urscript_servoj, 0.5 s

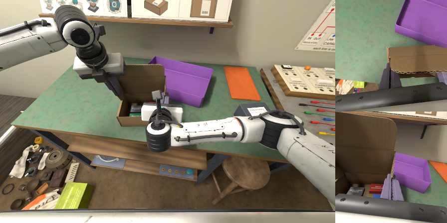R joints 60 11 -92 107 -8 -99 94, 539 11 123, 92 -4 -38, -6 -100 -3, 2. L joints 89 44 -83 103 77 -88 66, 527 195 159, 27 0 -96, 12 -99 3, 2. Torso joints 354. Base. Head 0 52. Camera 145 0 516, 62 0 -78, 0 -100 0
servoj([1.0487, 0.1850, -1.6058, 1.8654, -0.1407, -1.7281, 1.6454]) # right
rq_move(251) # right
servoj([1.5563, 0.7594, -1.4562, 1.7915, 1.3514, -1.5387, 1.1448]) # left
rq_move(251) # left
set_torso([0.354])
set_base([0.000, 0.000, 0.0000])
set_head([-0.0014, 0.9018])

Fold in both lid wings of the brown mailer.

servoj([0.9886, 0.1743, -1.8154, 1.7710, -0.4661, -1.7312, 1.8223]) # right
rq_move(255) # right
servoj([1.4843, 0.8895, -1.5248, 2.1155, 1.0216, -1.4193, 1.3526]) # left
rq_move(254) # left
set_base([0.000, 0.000, 0.0003])
